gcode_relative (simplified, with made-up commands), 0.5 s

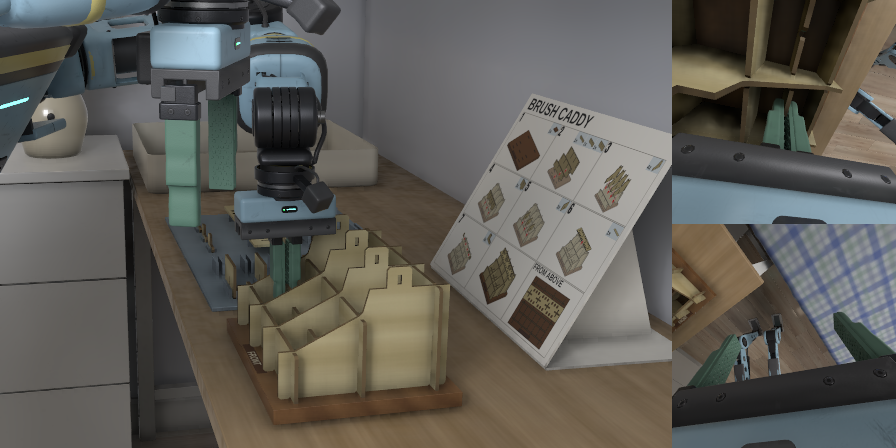R 462 -276 1042, 0 1 -100, 1 -100 -1, 110. L 455 147 828, 1 0 -100, -93 -37 -1, 3. Base. Camera 637 -994 1200, -10 96 -24, 99 11 2

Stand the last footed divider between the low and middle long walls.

T2 G91 G1 X-0.1 Y0.0 Z-16.7 A0.0 B0.0 C0.0 S0.2
